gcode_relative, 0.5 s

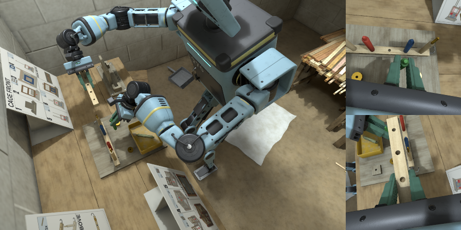R 585 -199 203, 0 65 -76, 100 0 -1, 21. L 551 -27 124, 63 -12 -77, -18 -98 1, 12. Base. Camera 582 553 886, -29 -51 -81, -88 48 1

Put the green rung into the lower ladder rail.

T1 G91 G1 X0.0 Y0.0 Z0.0 A0.0 B0.0 C0.0 S0.0
T2 G91 G1 X46.3 Y22.9 Z-17.3 A0.1 B-0.3 C3.7 S0.0
